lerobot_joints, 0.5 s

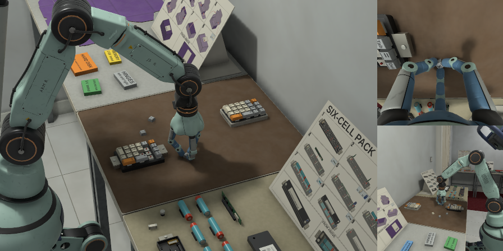R joints 14 8 110 4 49 15, 416 -101 15, 0 -1 -100, 86 -51 0, 13, tips 0 -15 147, 11 6 146, -14 9 147. Torso joints 86. Base. Camera -119 -1418 1199, 30 74 -61, 93 -37 1
{"j1.pos": 13.8, "j2.pos": 8.3, "j3.pos": 110.1, "j4.pos": 3.5, "j5.pos": 49.0, "j6.pos": 15.0, "grip.pos": 9, "thumb_x.pos": 0.0, "thumb_y.pos": -14.7, "thumb_z.pos": 146.8, "index_x.pos": 10.8, "index_y.pos": 6.4, "index_z.pos": 145.6, "middle_x.pos": -13.5, "middle_y.pos": 8.6, "middle_z.pos": 146.6, "t1.pos": 85.9, "forward.pos": 0.0, "left.pos": 0.0, "turn_left.pos": 0.0}

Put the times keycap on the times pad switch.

{"j1.pos": 14.1, "j2.pos": 4.6, "j3.pos": 107.7, "j4.pos": 3.4, "j5.pos": 54.9, "j6.pos": 12.0, "grip.pos": 0, "thumb_x.pos": 0.0, "thumb_y.pos": -9.7, "thumb_z.pos": 144.8, "index_x.pos": 8.1, "index_y.pos": 4.9, "index_z.pos": 144.1, "middle_x.pos": -7.5, "middle_y.pos": 4.6, "middle_z.pos": 143.7, "t1.pos": 85.9, "forward.pos": -0.1, "left.pos": 0.0, "turn_left.pos": 0.0}
